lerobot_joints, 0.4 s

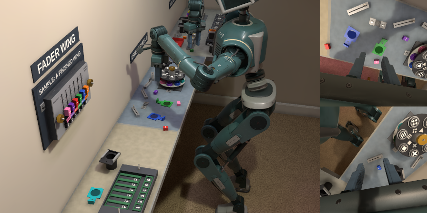R joints 139 16 -100 117 -45 76 129, 264 -2 1047, -1 0 -100, 63 78 0, 42. L joints 114 75 -89 114 -74 109 -136, 366 350 1024, 0 0 -100, 5 -100 0, 36. Torso joints 313. Base. Camera -32 1954 1885, 20 -83 -53, -97 -24 0
{"right_j1.pos": 138.9, "right_j2.pos": 16.3, "right_j3.pos": -100.3, "right_j4.pos": 116.8, "right_j5.pos": -44.6, "right_j6.pos": 75.7, "right_j7.pos": 129.2, "right_grip.pos": 39, "left_j1.pos": 113.7, "left_j2.pos": 74.9, "left_j3.pos": -89.1, "left_j4.pos": 113.7, "left_j5.pos": -74.3, "left_j6.pos": 108.8, "left_j7.pos": -135.5, "left_grip.pos": 33, "t1.pos": 313.5, "forward.pos": 0.0, "left.pos": 0.0, "turn_left.pos": 0.0}

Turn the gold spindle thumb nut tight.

{"done": true}
